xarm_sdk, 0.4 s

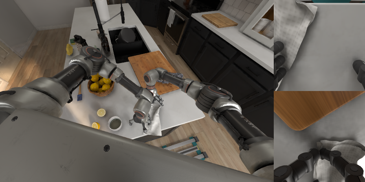R 495 11 29, -24 -14 -96, 14 -98 11, 0, tips 0 -8 146, 23 92 138, 0 7 149, -23 91 138. L 326 53 19, -1 2 -100, -44 90 3, 106, tips 0 63 145, 23 -61 147, 0 -61 147, -23 -61 147. Base. Head 15 56. Camera 118 18 723, 54 14 -83, 26 -97 0
right.set_servo_cartesian([495.5, 10.7, 29.3, 173.6, 14.6, 6.5])
right.set_gripper_position(0)
right.move_thumb(0.0, -8.5, 146.2)
right.move_index(23.0, 92.4, 137.6)
right.move_middle(0.0, 7.2, 148.6)
right.move_ring(-23.0, 91.2, 138.2)
left.set_servo_cartesian([325.7, 52.8, 19.2, 178.5, 0.1, -154.0])
left.set_gripper_position(715)
left.move_thumb(0.0, 62.7, 145.4)
left.move_index(23.0, -61.3, 146.7)
left.move_middle(0.0, -61.1, 146.6)
left.move_ring(-23.0, -61.0, 146.5)
base.move(0.0, 0.0, 0.0)
head.move(14.9, 56.1)

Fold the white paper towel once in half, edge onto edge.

right.set_servo_cartesian([499.5, 2.9, 29.5, 173.7, 14.2, -4.3])
right.move_thumb(0.0, -1.4, 143.5)
right.move_index(23.0, 95.9, 134.7)
right.move_middle(0.0, -3.5, 144.0)
right.move_ring(-23.0, 91.1, 138.2)
left.set_servo_cartesian([325.8, 52.9, 18.3, 178.1, 0.1, -154.0])
left.set_gripper_position(709)
left.move_thumb(0.0, 63.2, 145.4)
left.move_index(23.0, -61.1, 147.0)
left.move_middle(0.0, -60.3, 146.6)
left.move_ring(-23.0, -60.7, 146.6)
base.move(0.1, 0.0, 0.0)
